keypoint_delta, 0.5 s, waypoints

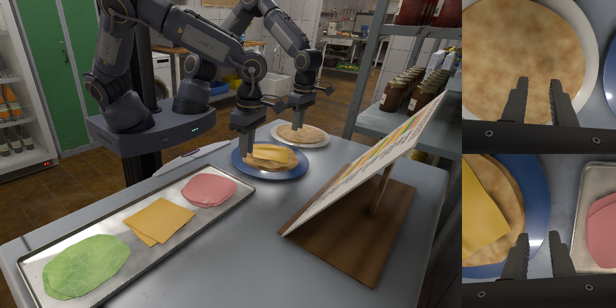R 54 332 636, 0 100 0, -56 0 -83, 22. L 251 348 871, 0 100 0, -69 0 -72, 23. Base. Camera 402, 2 48 88, 100 -4 0

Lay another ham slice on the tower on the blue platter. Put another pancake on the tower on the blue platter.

R445519437510500488488500509 L500500500 B500500500
